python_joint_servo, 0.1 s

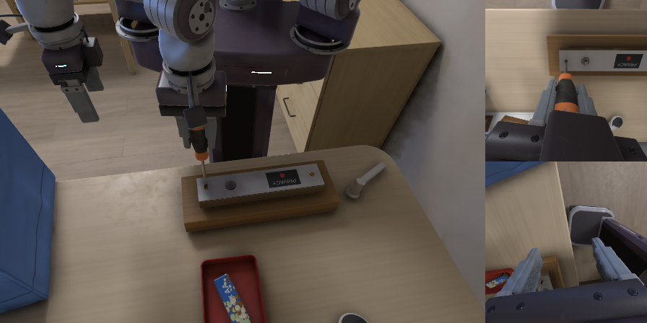R joints 13 -15 36 126 0 34 -117, 277 -239 234, -1 0 -100, -97 -26 1, 75. L joints -37 13 23 104 0 40 -138, 344 -26 228, 0 1 -100, -8 100 1, 30. Torso joints 852. Base. Camera 694 69 621, -62 -4 -79, -9 100 2
right.servo_j([0.222, -0.266, 0.624, 2.199, -0.006, 0.597, -2.048])
right.gripper.move(0.075)
left.servo_j([-0.650, 0.225, 0.409, 1.815, -0.008, 0.699, -2.408])
left.gripper.move(0.030)
torso.move(0.852)
base.move(0.000, 0.000, 0.000)

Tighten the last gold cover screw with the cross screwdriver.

left.servo_j([-0.647, 0.219, 0.404, 1.812, 0.003, 0.709, -2.088])
left.gripper.move(0.021)
